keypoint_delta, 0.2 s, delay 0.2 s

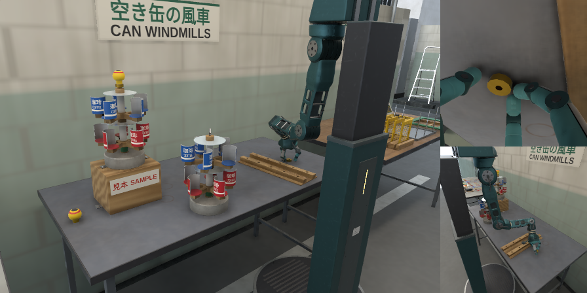R 376 624 1673, 4 94 34, -100 0 10, 30, tips 0 -52 153, 8 4 153, -8 5 153. Base. Camera 643, 1 32 95, 100 -2 0

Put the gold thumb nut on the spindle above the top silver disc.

R500501500492501501510501499t500507501i496498498m504498497 B500500500
